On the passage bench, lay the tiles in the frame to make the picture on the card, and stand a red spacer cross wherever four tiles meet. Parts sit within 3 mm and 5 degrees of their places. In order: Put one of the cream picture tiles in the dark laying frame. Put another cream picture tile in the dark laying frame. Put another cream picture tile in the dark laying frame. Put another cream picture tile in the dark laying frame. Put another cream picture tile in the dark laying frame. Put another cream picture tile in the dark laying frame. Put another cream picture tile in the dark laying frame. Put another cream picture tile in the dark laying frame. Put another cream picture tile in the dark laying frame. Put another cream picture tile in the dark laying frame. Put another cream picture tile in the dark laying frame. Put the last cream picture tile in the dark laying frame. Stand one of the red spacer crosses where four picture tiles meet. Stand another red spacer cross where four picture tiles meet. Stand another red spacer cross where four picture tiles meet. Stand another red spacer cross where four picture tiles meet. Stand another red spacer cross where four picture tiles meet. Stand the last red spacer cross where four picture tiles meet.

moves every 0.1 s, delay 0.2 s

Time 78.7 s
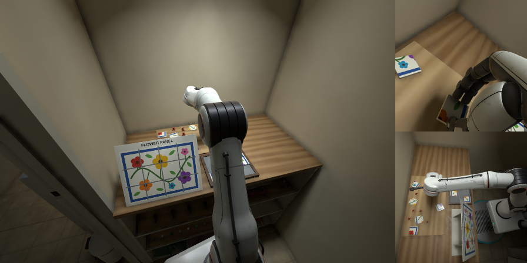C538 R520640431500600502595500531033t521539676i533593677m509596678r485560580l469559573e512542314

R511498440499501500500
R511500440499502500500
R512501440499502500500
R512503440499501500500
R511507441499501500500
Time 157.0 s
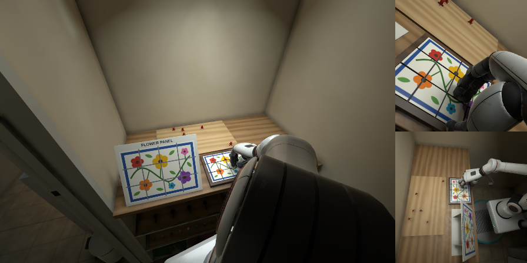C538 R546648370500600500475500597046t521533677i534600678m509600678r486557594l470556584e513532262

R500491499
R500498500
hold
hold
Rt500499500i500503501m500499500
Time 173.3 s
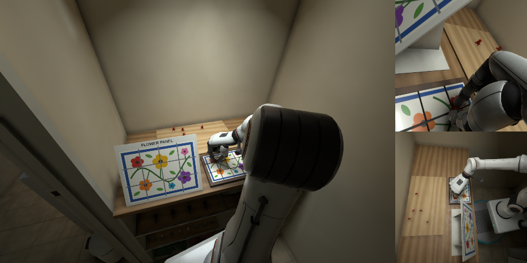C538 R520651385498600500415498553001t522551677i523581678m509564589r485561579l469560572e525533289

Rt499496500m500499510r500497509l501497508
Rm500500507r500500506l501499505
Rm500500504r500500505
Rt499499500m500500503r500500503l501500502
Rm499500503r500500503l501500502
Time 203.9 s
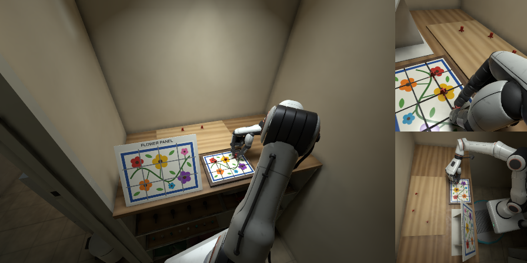C538 R548648394482591464418506557000t522554677i523579678m510564589r485561579l469559572e545549318

R499499500500500498500
hold
hold
R499500499500500500500
R499501499
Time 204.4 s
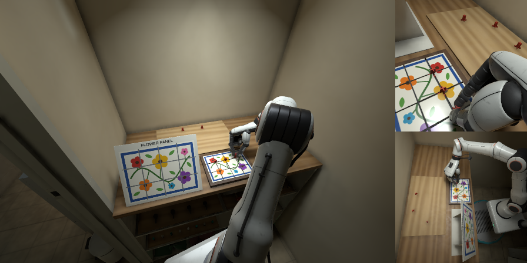C538 R548648394488591461418513556000t522554677i523579678m510564589r485561579l469559572e543548319

R499502499
hold
R499500499
R498500499
hold
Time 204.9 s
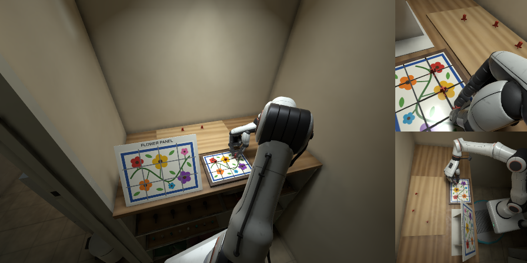C538 R548649394488591461418513556000t522554677i523579678m510564589r485561579l469559572e543548319

R499499499
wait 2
R499498498
hold
R500499499
hold
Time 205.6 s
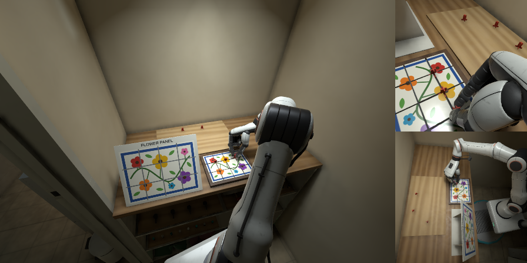C538 R547649394488591461418513556000t522554677i523579678m510564589r485561579l469559572e543548318

hold
R500500499
hold
hold
R499500499
hold
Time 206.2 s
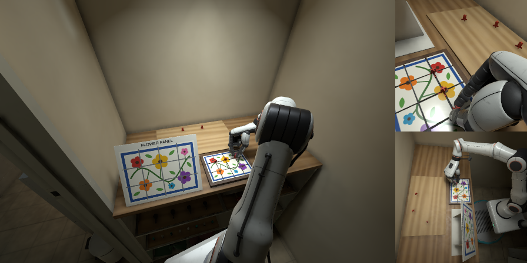C538 R548649394488591461418513556000t522554677i523579678m510564589r485561579l469559572e543548319

hold
R500497499
R500495499501500500500
R500496497507499501500
R501498494513498502500
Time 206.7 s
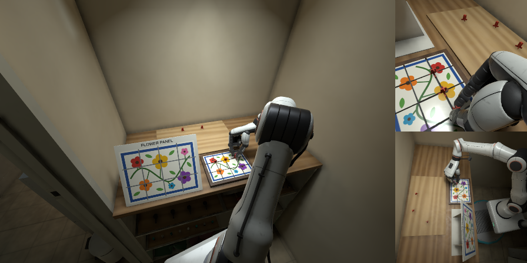C538 R547649394488591461418513556000t522554677i523579678m510564589r485561579l469559572e543548318

R501498492516497503500
R501498492515497503500
R501499495509499502500
R500499498
hold
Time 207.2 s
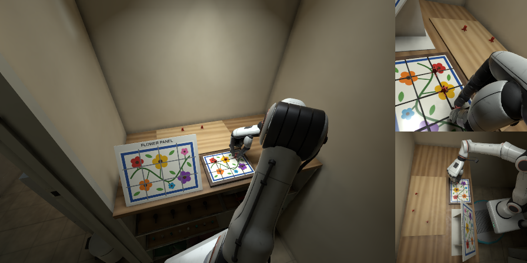C538 R548648392485597483416496554000t522554677i523579678m510564589r485561579l469559572e542543309

hold
R501500500498499507500
R504500501496498513500
R506501501496499515500
R504501501496499515500
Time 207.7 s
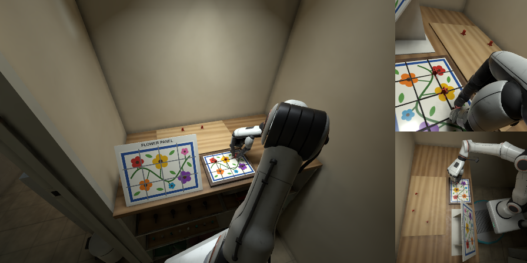C538 R548648392476595481416489553000t522554677i523579678m510564589r485561579l469559572e546546313

R502501500497499510500
R501502500
R499501499
hold
R499500499
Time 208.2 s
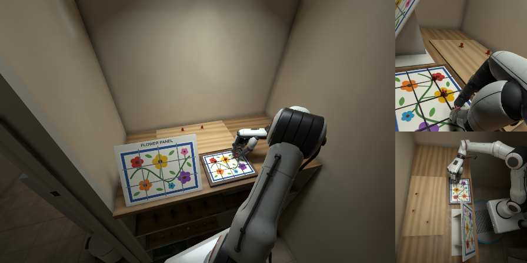C538 R549649393463590477418479553000t522554677i523579678m510564589r485561579l469559572e551552319

hold
hold
R500500499
hold
R499501499
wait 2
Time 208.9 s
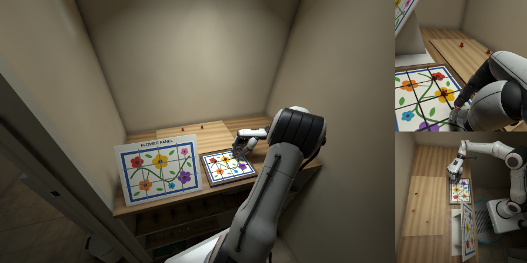C538 R549649393463590477418479553000t522554677i523579678m510564589r485561579l469559572e551552319

R500500499
hold
R499499499
R499498499
R500498499501501500500
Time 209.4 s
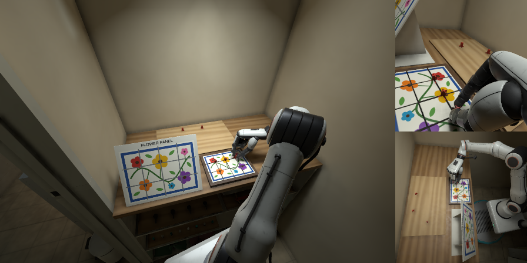C538 R549649393463590477418479553000t522554677i523579678m510564589r485561579l469559572e551552319

R501499499502502501500
R501500499501502501500
R500500499
R500500499t500512497i502485495
hold
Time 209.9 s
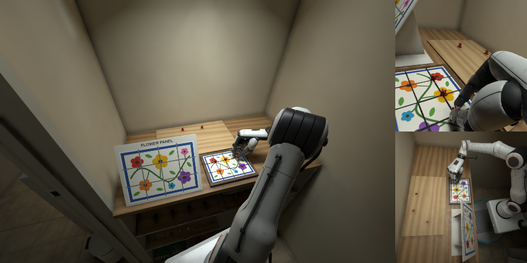C538 R549649393461590478419478554000t522554677i523579678m510564589r485561579l469559572e552551318

R501500498
R501500498
hold
hold
hold
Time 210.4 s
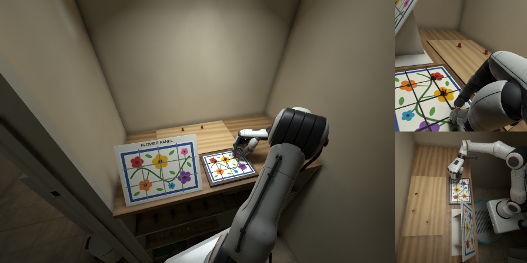C538 R550649393461590479419478554000t521553677i523579678m510564589r485561579l469559572e552551318

R500499499
R499499499
hold
R499500499
R499501499
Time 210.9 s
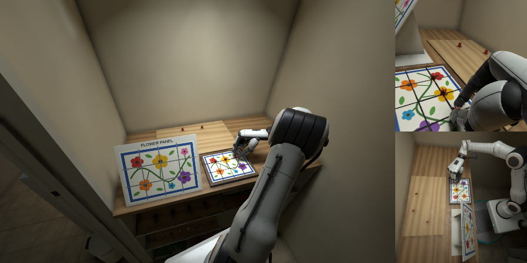C538 R550649392461590478419478554000t521553677i523579678m510564589r485561579l469559572e552551318

hold
hold
hold
R500499499500499501500
R500499499500499503500
R500500500t502513496i502486495
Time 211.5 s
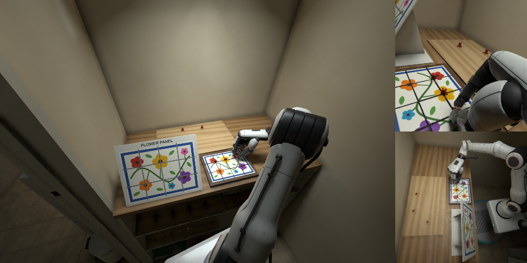C538 R550650392461590478419478554000t521553677i523579678m510564589r485561579l469559572e552552318

R500502500
R499501499
R499501499
hold
hold
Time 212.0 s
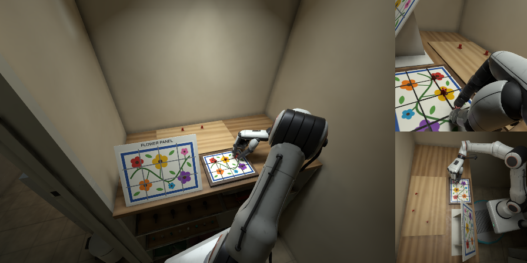C538 R550650392459588478419476554000t521553677i523579678m510564589r485561579l469559572e553553319

R498500499498499497500
R497500500497499495500
R497500501496500494500
R497500501496500494500
R497501501497500494500
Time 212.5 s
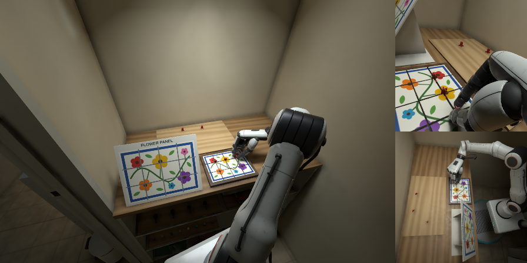C538 R549650393463590475418482554000t522553677i523579678m510564589r485561579l469559572e551552320

R497501500498500495500
R498501500499500496500
R498502500499500497500
hold
hold
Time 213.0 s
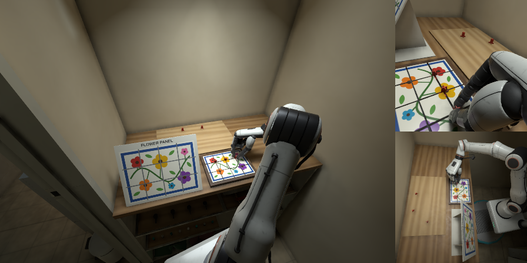C538 R549651393472591470417492555000t522553677i523579678m510564589r485561579l469559572e549551320

R499500499t501510497i502490496
R499499499t500503499i501496499
Rt500499500i500501500
Rt500499500
Rt500498500i499502500
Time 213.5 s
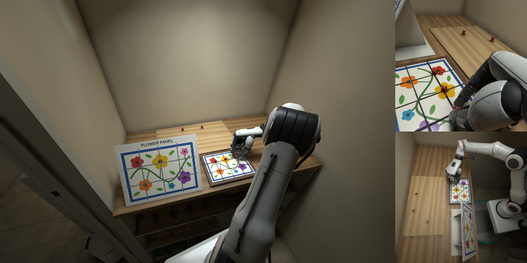C538 R549651393473591469416493555000t522552677i523580678m510564589r485561579l469559572e548551319

Rt500497500i499502500
Rt500494500i499505500m500499502r500499502l500499502
Rm500500503
Rm499499510r500497508l501497507
Rt499497500m499499506r500498506l501499504
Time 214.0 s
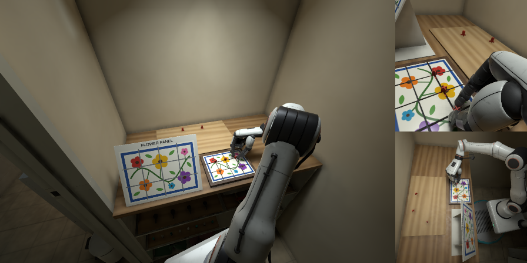C538 R549651393472591470416493555004t522548677i522584678m510563590r485560580l468559573e548551319

R500497499t499498499m500497507l501498507
R500493499m500498506r501498505l501499506
R499489499t499501500
R499486499t500502500r500499504
R498484502500501500500m500501502r500500502l501500501
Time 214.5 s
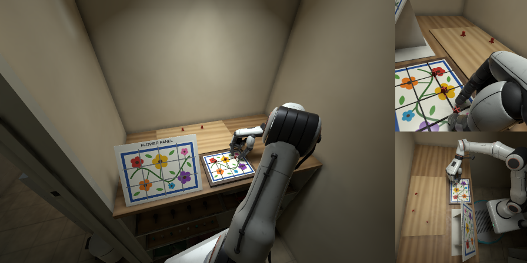C538 R549649393472591470416493555006t521545676i522586679m509560602r486556590l469555583e548550318

R494483508500505500500t500501500r499501502
R487485517501508499500m500502502
R480487529503511497500
R475489538504514496500
R471491543505517495500
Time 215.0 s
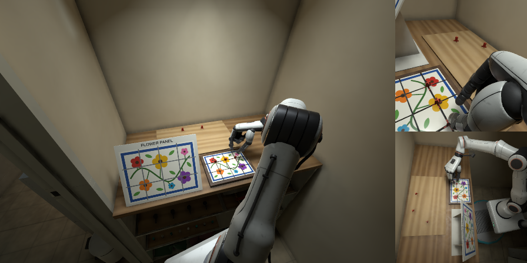C538 R545641399471592473422494562005t521547676i522586679m509561605r486557593l470555584e544547317

R468494546505518493500
R468495546506518492500
R468496547507519491500
R467498547506519491500
R467499547506518491500
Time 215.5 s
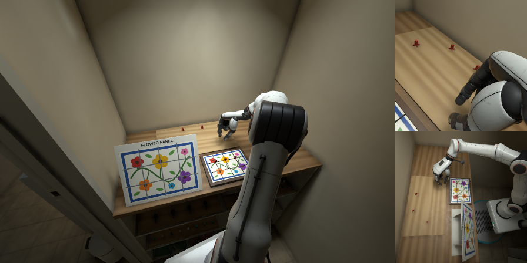C538 R529638425476596486444498583006t521547676i522586679m509562605r486557593l470555584e534545317

R468501547506518490500
R470503545505518490500
R471505542504517492500
R472506540503516493500
R476509534503514493500
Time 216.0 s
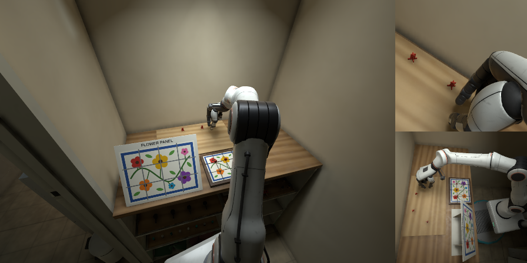C538 R513640451490599496474501597006t521547676i522586679m509562605r486557593l470555584e524549325

R480512529503512494500
R488513518502509496500
R495511508502507497500
R499506502
hold
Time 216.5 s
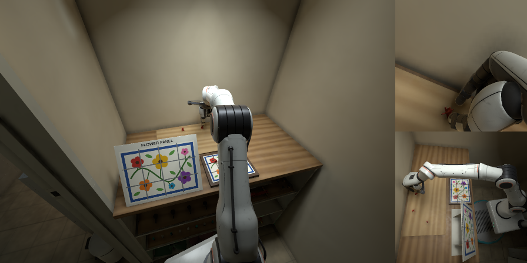C538 R504646466499600499496501600005t521547676i522586679m509562605r486557593l470555584e517556333

hold
R500499499
hold
hold
R501499499
hold
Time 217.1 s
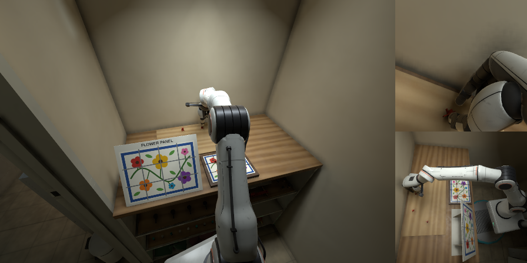C538 R503647466500600500498500600005t521547676i522586679m509562605r486557593l470555584e516556333

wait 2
R501501499
R500504500500499500500
R500506500
R500507499
R501507499
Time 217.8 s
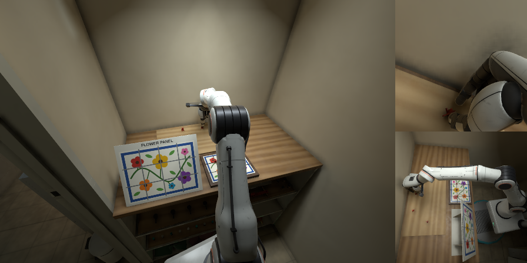C538 R503649467500600500497500600005t521547676i522586679m509562605r486557593l470555584e516557334

R500507499
R500504499
R500502499
hold
hold
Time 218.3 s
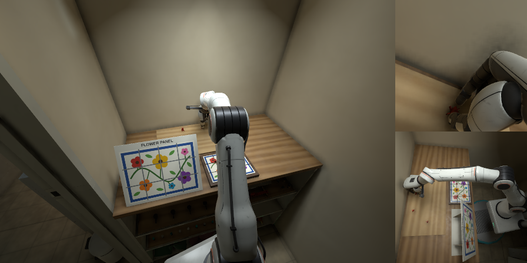C538 R504652467500600500497500600005t521547676i522586679m509562605r486557593l470555584e516557335

Rt500502500i501496499
Rt500504500i501493499
Rt500504500i501494500
Rt500504500i500496500
Rt500501500i500498500
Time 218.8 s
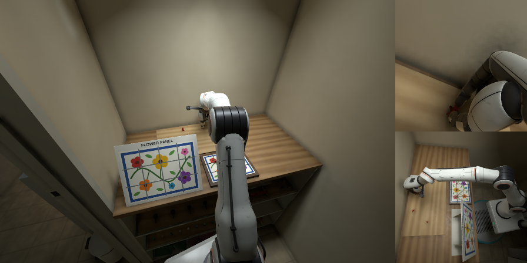C538 R504653467500600500497500600000t521550676i523581678m509562605r486557593l470555584e516557335

Rt500503499i500497499m500500499
Rt501506498i501493498m500500495r500501496l500500497
Rr500500496l501500496
Rt500507498i501492497m500500495r500500496l501501496
Ri501493498m500500496r500500496l501501496
Rm500500496r500501496
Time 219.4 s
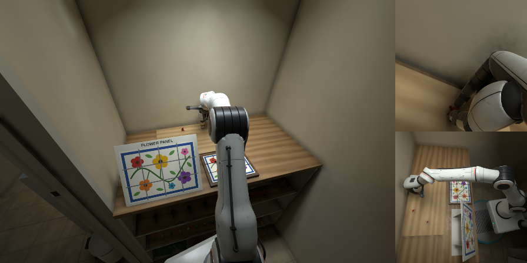C538 R504653467500600500497500600000t521552676i523579678m509562601r486557590l470556581e516557335

Rt501507498m500500496r500501496l501501497
Rm500500496r500501496l500501497
R500498499t501509498i501492497m500500496r500501496l500501497
R500493499t501512497i502489496m500500496r500501497l500501497
R500486498500499500500m500501496r500501497l500501497
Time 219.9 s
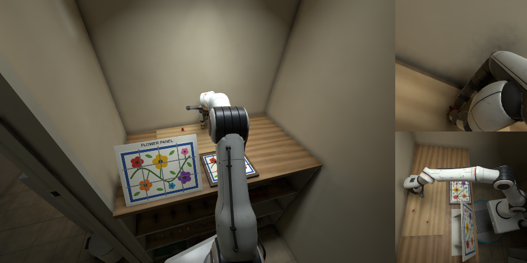C538 R504653467500600500497500600000t521552676i523579678m509563594r486558583l470558576e516557335

R502479492500496500500t501512496i502488496r499502498l500501498
R504477483500493501500m500501498l500501499
R508478467500490501500r499502499
R511482453499488502500
R513486443498485503500
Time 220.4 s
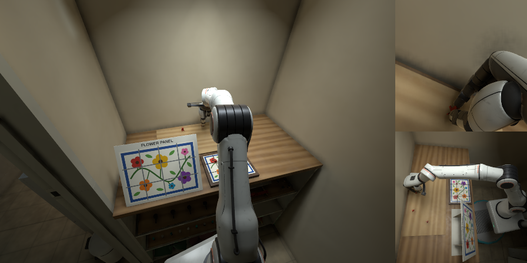C538 R505644461499600500489500599000t521553676i523579678m509564590r486560580l469559573e519550327

R514490437498483504500
R515494437497483505500
R515496437496483505500
R515498436495483504500
R515499434495482504500
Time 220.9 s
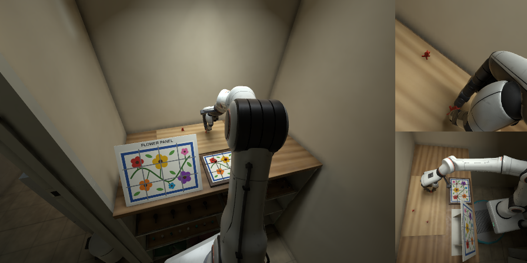C538 R512638430494600499462499592000t521553676i523578678m509564589r485561580l469559572e524537304

R515501436495482505500
R515504437494482504500
R515507437494482503500
R513509439494483503500
R511511449494485502500
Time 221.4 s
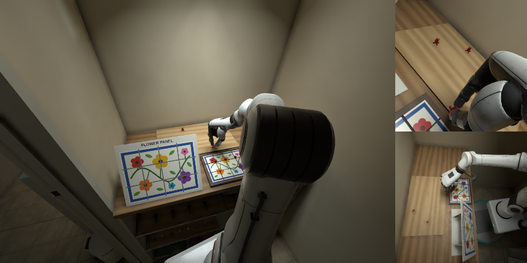C538 R520639395490599492434499575000t521553676i523579678m509564589r485561580l469559572e525533288

R509513461494487501500
R505514476495490501500
R503514487496493501500
R501508495497496500500
hold
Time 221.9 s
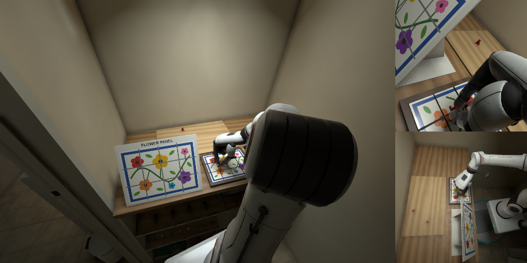C538 R524645374490598485418500558000t521553676i523579678m509564589r485561580l469559572e526533286

hold
hold
R500502499500500501500
R499503498501501501500
R498504497502501502500
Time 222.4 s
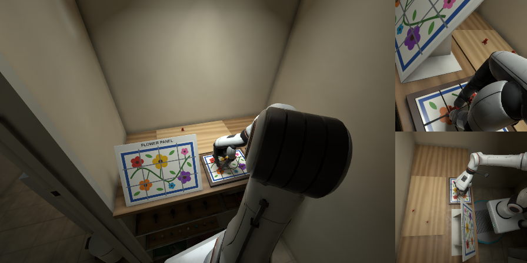C538 R525647373490598483417501556000t521553676i523579678m509564589r485561580l469559572e526533287

R498503497
R499502498501500501500
R500502499
hold
R500501500
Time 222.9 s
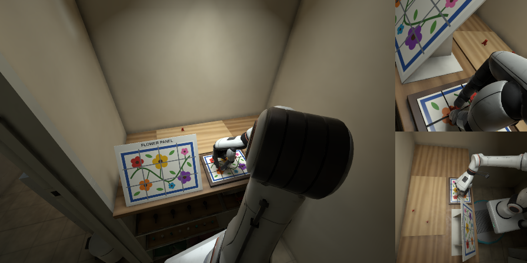C538 R524648372487598485417498556000t521553676i523579678m509564589r485561580l469559572e526533287

hold
hold
R500499500
R500498500
hold
